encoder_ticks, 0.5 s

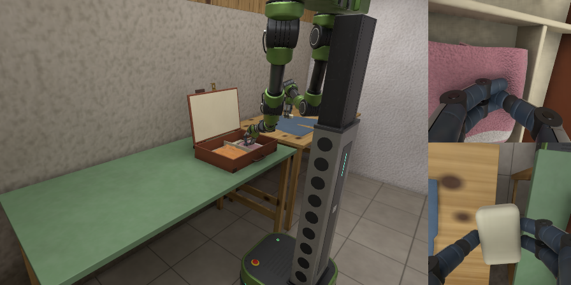R joints 40 1 109 -25 -78 -142, 385 -535 202, -1 0 -100, -18 98 0, 41, tips 0 -29 145, 12 29 146, -12 29 146. L joints -58 25 38 -82 -53 -71, 498 -187 40, 47 0 -88, 88 0 47, 0, tips 0 -3 141, 12 1 144, -12 -1 144. Torso joints 780. Base. Camera -458 1186 665, 63 -69 -35, -73 -68 2
2500,2059,3283,1761,1159,434,41,0,-29,145,12,29,146,-12,29,146,1383,2328,2480,1115,1446,1234,0,0,-3,141,12,1,144,-12,-1,144,780,0,0,2048

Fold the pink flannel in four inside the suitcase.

2500,2059,3284,1761,1158,434,26,0,-18,142,12,20,145,-12,20,144,1383,2288,2606,1226,1433,1101,0,0,5,143,12,-5,145,-12,-5,144,780,0,0,2048
